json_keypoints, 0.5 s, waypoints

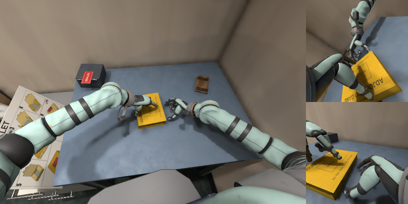R 429 -208 802, 9 68 -73, 99 -14 -1, 44, tips 13 0 103, 12 78 103, 5 36 62. L 441 -109 837, 2 -17 -99, -12 98 -17, 61, tips 13 10 103, 13 -89 104, 5 -37 62. Base. Head -17 50. Camera 114 -23 1390, 54 -19 -82, -29 -96 3
{"right": {"points": [417.9, -289.4, 889.5, 397.1, -203.3, 802.4, 460.9, -212.4, 802.0], "thumb": [12.8, 0.4, 102.8], "index": [12.4, 78.4, 103.5], "middle": [5.3, 36.4, 62.4]}, "left": {"points": [439.1, -88.8, 955.2, 436.6, -69.5, 830.1, 446.4, -148.4, 843.8], "thumb": [12.9, 10.4, 103.3], "index": [12.8, -89.2, 103.7], "middle": [5.4, -36.5, 62.3]}, "base": [0.0, 0.0, 0.000], "head": [-0.296, 0.875]}

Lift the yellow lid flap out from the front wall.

{"right": {"points": [393.1, -291.6, 876.6, 396.6, -196.8, 798.1, 449.5, -211.9, 801.6], "thumb": [12.9, 6.9, 93.4], "index": [12.6, 70.8, 93.0], "middle": [5.3, 36.9, 62.8]}, "left": {"points": [435.8, -125.5, 941.0, 430.8, -83.2, 821.8, 441.0, -163.2, 820.2], "thumb": [13.0, 9.9, 103.5], "index": [12.8, -88.6, 103.7], "middle": [5.2, -36.4, 62.1]}, "head": [-0.294, 0.874]}
